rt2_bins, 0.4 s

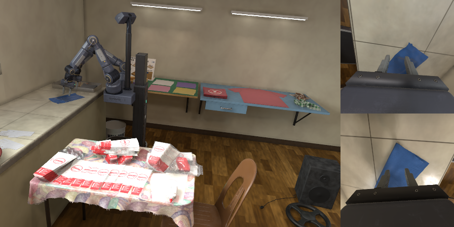R 462 132 97, 21 1 -98, -97 -15 -21, 42. L 426 347 97, 23 -7 -97, 96 15 22, 42. Base. Camera -667 2417 823, 7 -93 -36, -99 -11 8

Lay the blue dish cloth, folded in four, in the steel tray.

0 149 133 124 132 144 171 158 127 111 124 121 141 170 158 128 128 128
